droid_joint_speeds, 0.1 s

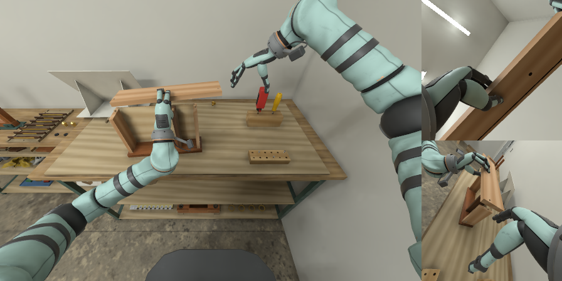R joints 88 51 -47 77 129 -96 10, 560 -125 364, 0 -1 -100, 42 91 0, 81, tips 13 -15 101, 17 91 103, 4 95 103. L joints 36 35 -43 114 -60 -73 112, 537 134 349, 99 9 10, 10 2 -99, 8, tips 16 -27 104, 19 -48 105, 2 -48 105. Torso joints 295. Base. Head 0 42. Camera 117 -3 585, 69 0 -72, 0 -100 0

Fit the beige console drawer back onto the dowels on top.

[-0.04, 0.01, 0.03, -0.08, 0.03, -0.02, -0.10, 0.00, 0.000, 0.000, 0.000, 0.000, 0.000, 0.000, 0.000, 0.000, 0.000, 0.06, -0.06, -0.03, -0.09, 0.00, 0.01, -0.02, 1.00, -0.011, -0.005, 0.001, 0.000, 0.000, 0.000, 0.000, 0.011, -0.005, 0.000, -0.077, 0.215, -0.01, 0.00, 0.00]
